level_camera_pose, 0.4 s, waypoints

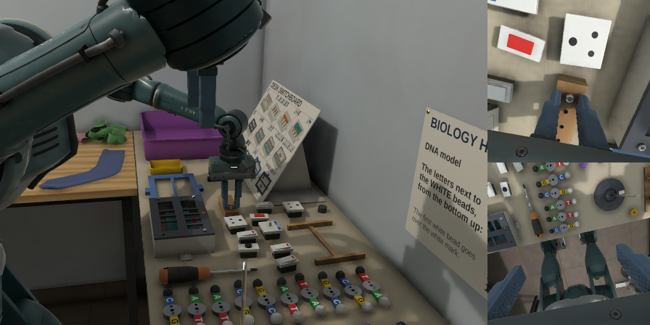R -58 173 681, 0 100 0, 24 0 -97, 110. L -14 519 1086, 0 100 0, -98 0 -22, 20. Base. Camera 562, 1 35 94, 100 -4 0
R485543420500600500524500403110 L497630521500600500402500478020 B500500500

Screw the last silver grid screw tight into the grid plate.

L497630521501600500402500478000
